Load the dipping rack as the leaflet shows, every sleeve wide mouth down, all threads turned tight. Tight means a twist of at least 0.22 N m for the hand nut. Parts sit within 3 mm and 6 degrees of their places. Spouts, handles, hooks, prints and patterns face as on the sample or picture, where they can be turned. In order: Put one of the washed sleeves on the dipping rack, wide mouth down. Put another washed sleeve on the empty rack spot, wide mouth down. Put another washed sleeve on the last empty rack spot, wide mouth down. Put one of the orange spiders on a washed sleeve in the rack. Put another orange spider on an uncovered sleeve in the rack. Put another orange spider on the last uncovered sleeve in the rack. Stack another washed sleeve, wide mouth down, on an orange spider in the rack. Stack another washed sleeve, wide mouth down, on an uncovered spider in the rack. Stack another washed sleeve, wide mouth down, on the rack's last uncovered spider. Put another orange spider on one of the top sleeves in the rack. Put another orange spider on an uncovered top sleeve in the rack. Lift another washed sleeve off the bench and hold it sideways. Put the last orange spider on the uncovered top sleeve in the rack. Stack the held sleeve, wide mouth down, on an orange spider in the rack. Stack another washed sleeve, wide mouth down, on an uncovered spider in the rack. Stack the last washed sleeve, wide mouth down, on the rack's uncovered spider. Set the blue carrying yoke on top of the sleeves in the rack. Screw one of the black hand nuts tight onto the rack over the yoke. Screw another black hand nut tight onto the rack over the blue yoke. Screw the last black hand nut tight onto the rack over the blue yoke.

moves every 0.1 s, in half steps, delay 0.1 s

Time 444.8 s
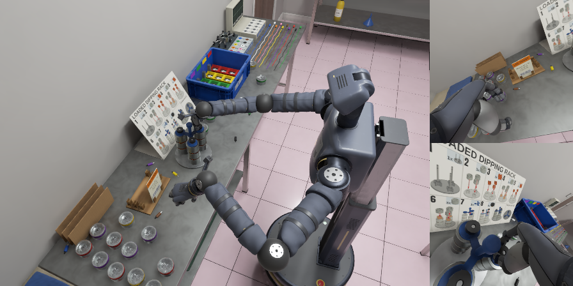C547 R468780535499600500469500595011t517533623i523551622m510568627r490540561l479540555e552748539 L463763418503599510598499480042t515482624i523425625m506424625r490460566l479461559e537729346

hold
Rt501522491i498494497m499478491r500501498l500501498
R506496500500500500500
R506496500
Rt499520492i498492497m500476491r500501499l500501499
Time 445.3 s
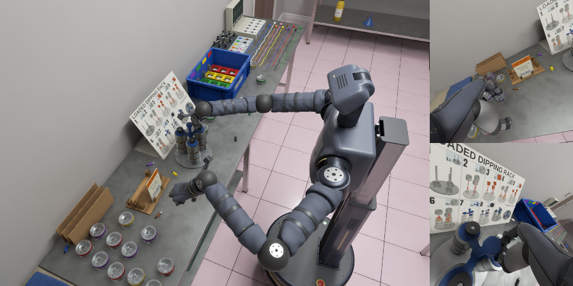C547 R467779535498600500469499595001t522542620i522549622m505567627r490541557l478541552e551748539 L463763418503599510598499480042t515482624i523425625m506424625r490460566l479461559e537729346

hold
Ri499492497m500476491
R512498498499496498500t496511495i500497498m499481492r500500501l500500501
R516500498499488496500t494495501i501511502m499494496r500500503l501499504
R516500498499476496500t492480503i501521503m499506498r500499508l501498506
R516500498499466498500t492475504i502520503m499507498l500499503
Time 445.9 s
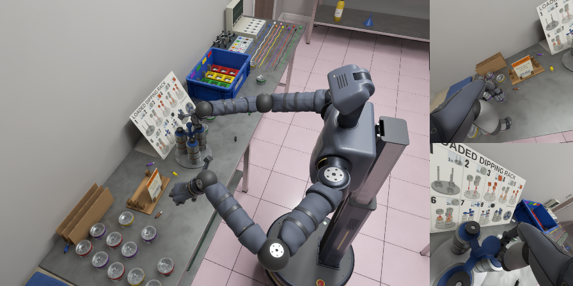C547 R468779535499600500466499594002t523542620i523550623m507567627r490541558l478541553e552748540 L463763418503599510598499480042t515482624i523425625m506424625r490460566l479461559e537729346

R513500502497446499500t490475503i500520501m499507498l500500502
R505498502498424501500t495488500i500510500r500500502l500500502
R499500503500412500500t499498500i500504500m500501500
R498502501500410500500t501503500i500499500r500500501e542506564
R499500498499434503500m500499500l500500501 L499500498
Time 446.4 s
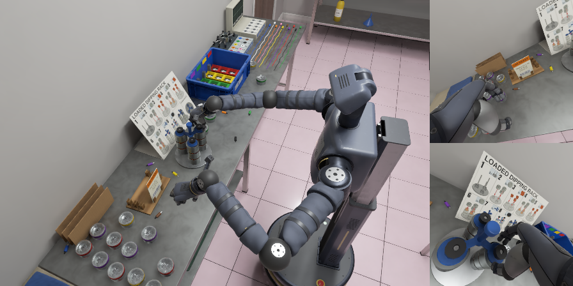C547 R470779535500600500421500561046t513515624i524576626m506576625r490540565l478540558e560753553 L464763418503599510598500480042t515482624i523425625m506424625r490460566l479461559e537729346

R499496498499470503500t501503500i500499500m500499500
R500496500
Rl501499501
Ri500498500m500499500
R503504503t500504500i500494500m500495500
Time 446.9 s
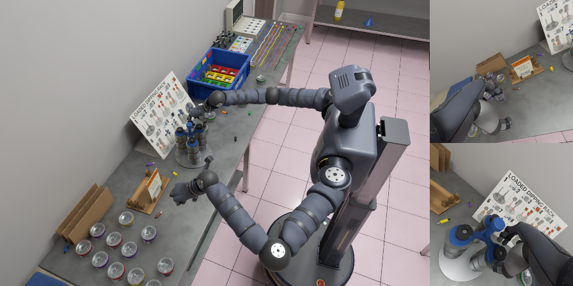C547 R470779535499600499407500535040t515519624i524575626m506575625r490540566l478540559e564753559 L464763418503599510598500480042t515482624i523425625m506424625r490460566l479461559e537729346

R506506504501500497500 L501500502
R504504505t500504500i500494500m500495500
Rt500504500i500494500m500495500
R500500500500502500500t500499500i500494500m500495500
Ri500494500m501500500
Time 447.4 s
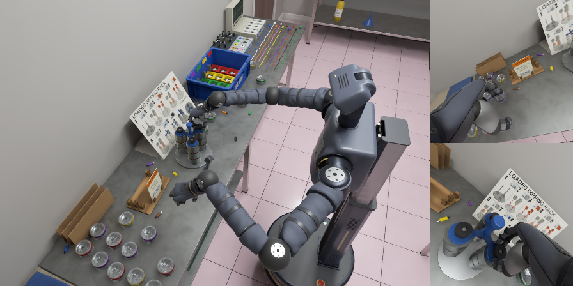C547 R470780536501600500406500535030t515523624i524567626m506568625r490540566l479539560e564753559 L464763418503599510598500480042t515482624i523425625m506424625r490460566l479461559e537729346

R500500500500508500500t500503499i499498499m500499499
R502500499500518500500t501516497i498493497m500493497r500500498l500500498
R502500499500534500500t502524494i498489496m499489496r500500497l500500497
R500498500500550500500l501500497
R501498502500558500500t505523494i498487496m499488496r500500497l501501497
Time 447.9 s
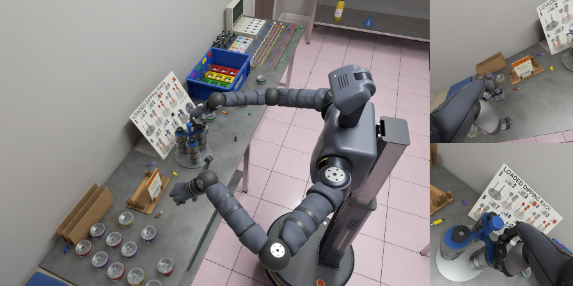C547 R470780536500600500413501548026t513524624i524564625m506567625r490540564l479539558e563754557 L464763418503599510598500480042t515482624i523425625m506424625r490460566l479461559e537729346

R501498502502560499500t507526492i498487496m500486495r500500497
R503498503502562499500t507528490i497487495m500483493r500500497l500500498
R506498504500562500500m499483493r500500497l500500498
R505498502500554500500l500500498
R505498502501544497500r500501497l500501498e481478464
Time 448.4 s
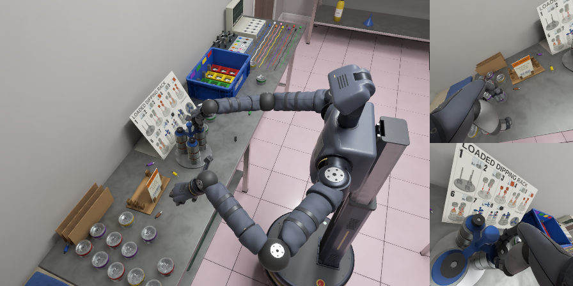C547 R470780535500600499455500589023t512527624i524561625m507568625r491540559l479540554e554751543 L463763418503599510598499480042t515482624i523425625m506424625r490460566l479461559e537729346

R508498504501528497500
Rt509526490m499481492l500501499
R510498503500504500500r499501499l500501499
hold
R504498501500500500500
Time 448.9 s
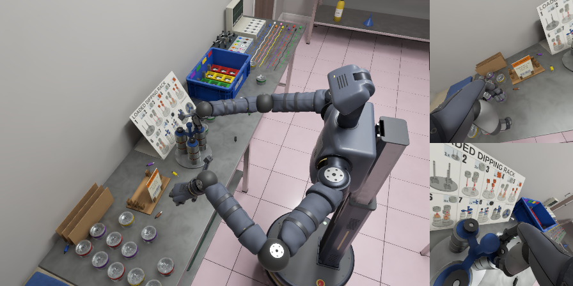C547 R469780535500600500469500595023t512527623i524561625m507569625r490541557l479541552e552749540 L463763418503599510598499480042t515482624i523425625m506424625r490460566l479461559e537729346

Rt509527491r500501499
hold
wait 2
R502498499500500500500
hold
Rt510527490
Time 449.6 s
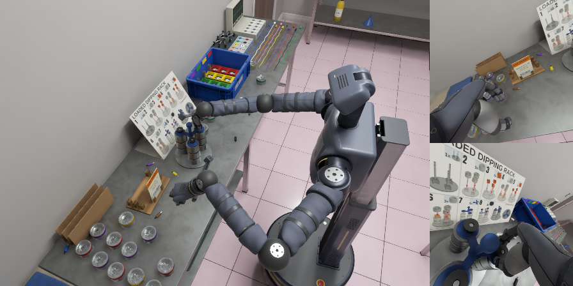C547 R469780536500600500468499595023t512527623i524561625m506568625r490542556l478541551e552749540 L463763418503599510598499480042t515482624i523425625m506424625r490460566l479461559e537729346

hold
R502498499500500500500
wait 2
Rt511527490
Rt508520494i499492497m499486495
R504498501499496498500t502506499i500498499m500496499
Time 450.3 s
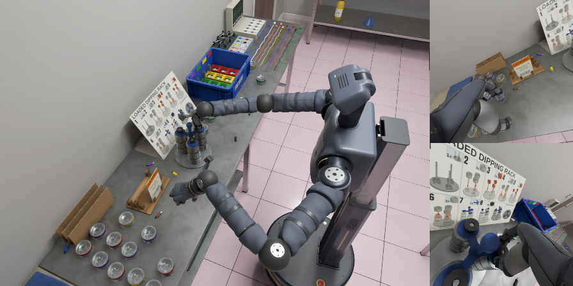C547 R469780535500600501467499595023t513527623i523561625m506568625r490542556l478541551e552749540 L463763418503599510598500480042t515482624i523425625m506424625r490460566l479461559e537729346

R509498501499488498500t498499500i500501500m500501500
R509498501499476498500t494496500i500503500m500502500
R507500502500460500500t495495500i499503500m500503500
R505500502498438501500t498495500i499504500m500504500r500500501
R503500503498418501500t501494500i500510500m500506499r500498503l500499504
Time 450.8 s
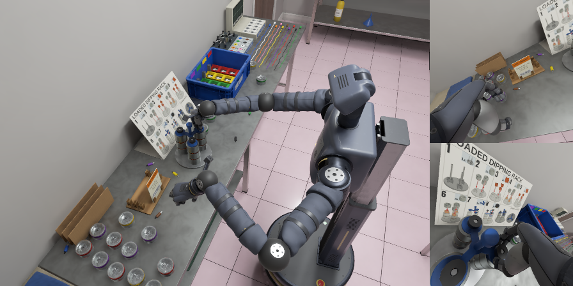C547 R470780535500600500451500587029t513524623i524565625m506571626r490542556l478541551e555751545 L463763418503599511598500480042t515482624i523425625m506424625r490460566l479461559e537729346

R501500502500408500500i500511501m500502500r500498506l500499503
R502500499500416500500t502498501i500506501r500499504l500498506e537504557
R502498499498448501500i500501500
R500498500r500500502l501499504
hold
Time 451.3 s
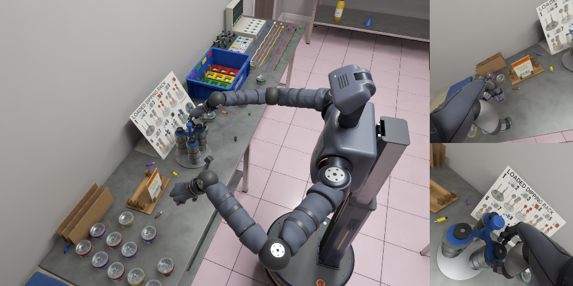C547 R470780536501600500407501537041t514519624i524575626m506575626r490541561l478539557e564753559 L464763418503599510598500480042t515482624i523425625m506424625r490460566l479461559e537729346

Rr500500502
Rt500505500i500495500m500495500r500500503l500500501
R502498499501500502500t500506500
Rm500494500
Rt500500499i500496500m500494500
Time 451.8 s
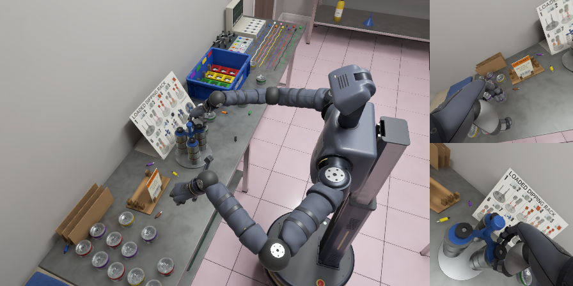C547 R470780535500600500407500536034t515522625i524571625m506571626r490540565l479539560e564754559 L464763418503599510598500480042t515482624i523425625m506424625r490460566l479461559e537729346

Rt500499500i500496500m500494500
Ri500496500m500500499
R500500500500502500500i500495500
R502500499500512500500
R500500500500524500500i500495500
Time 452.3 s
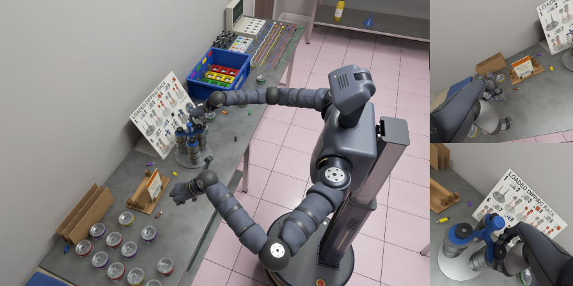C547 R470780536500600500407500537030t515521625i524564625m506569625r490540566l478539560e564754559 L464763418503599510598500480042t515482624i523425625m506424625r490460566l479461559e537729346

R500500500500540500500t501508498i499497499m500497499
R501500502500554500500t501517496i499494498m500493498r500500497l501500498
R503500501500560500500
R503498501500560500500t502516496i498492497m499491497r500500497l501500497
R503498503501560497500t505518495i498491497m499489496r500500497l501500497
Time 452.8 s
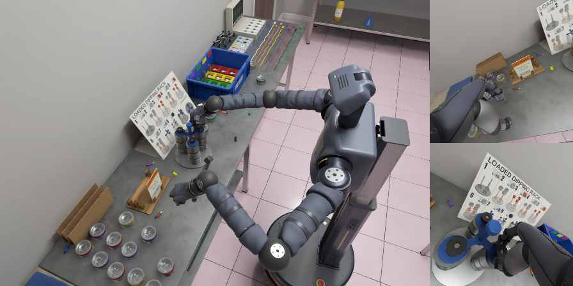C547 R470780535499600500427500569025t512526624i524563625m507569625r490540564l479539558e559753552 L463763418503599510598500480042t515482624i523425625m506424625r490460566l479461559e537729346

R504500505501560497500t505520495i498490497m499486495
R509498507502552499500t504520494i498490497m499483494r500500497l500500498e478480461
R512498509500538500500t504523492i498491496m498481492r500500497l500500498 L505496502
R513498508499522498500t500520492i498491496m498480491l500500498
Ri498493497r500501498l500501498
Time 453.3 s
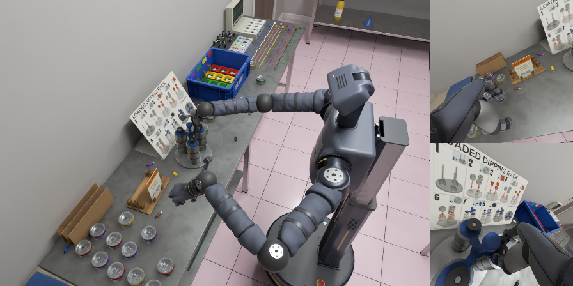C547 R468780535499600500466500594016t518532623i523557624m508570625r490540559l479539554e552749541 L463763418503599511598499480042t515482624i523425625m506424625r490460566l479461559e537729346

Rl500501498
Rt501522491i499493497m498484494r499501498
R507496502500500500500r499501499l500501499
hold
Rt501524491i498490497m497481494r500502499l500501499
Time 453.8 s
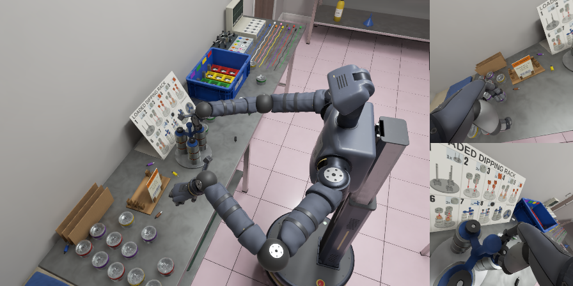C547 R468780535499600500469500595013t518535622i523555623m508570625r490541557l478541552e552748539 L463763418503599510598499480042t515482624i523425625m506424625r490460566l479461559e537729346

hold
hold
R513498502t497517492i499492497m499480493l500501500
hold
R514498503499498498500t497514494i499495498m498482493l500500501
R518500504499490496500t495501500i500506501m498492497r500498503
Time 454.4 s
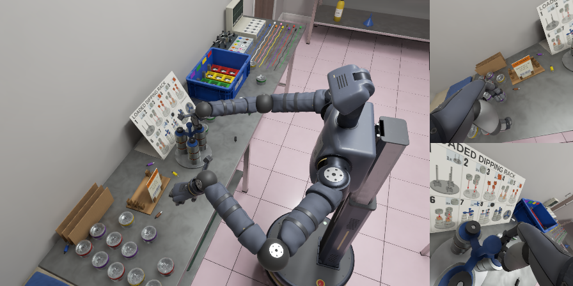C547 R468780535498600500469499595004t522541621i523552623m508568626r490543556l478542551e552748539 L463763418503599510598499480042t515482624i523425625m506424625r490460566l479461559e537729346

R519502506499480496500t493485503i501517503m499502499r500497507l501499504
R519500506499470498500t493479503i501519502m499506499r500498509l501498505
R517500507499452498500t491477503i500518501m499506499
R508500505500428500500t492484500i500509500
R500502500500412500500t497495500i500503500m500501500l500500502
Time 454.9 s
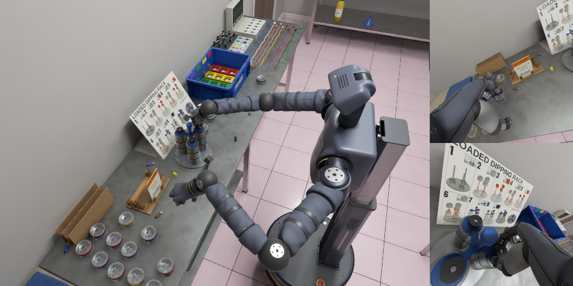C547 R471780536500600500441500581040t515519624i524573625m506575625r490540565l478540556e558753550 L464763418502599510598500480042t515482624i523425625m506424625r490460566l479461559e537729346

R497502497500406500500t500501500r500500501e543506565 L497502499
R497498497498428501500t502504500l500500502
R500496500499464503500
R502498499 L502498499
hold
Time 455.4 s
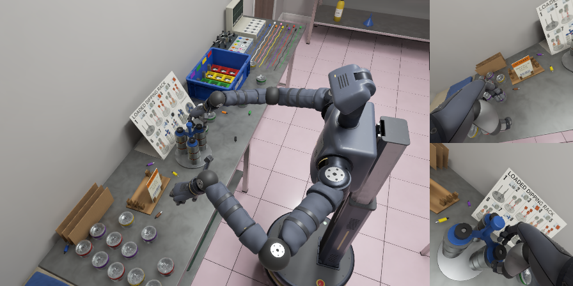C547 R470780536500600500407500536041t515519624i524575625m507575625r490540566l478540559e564753559 L464763418503599510598500480042t515482624i523425625m506424625r490460566l479461559e537729346

Rl501499501
R501500502499500498500t500504500i500496500m500495500
R501502504
R501500504499502498500t500504500i500496500m500495500 L501500502
Rt500500501i500496500m500495500
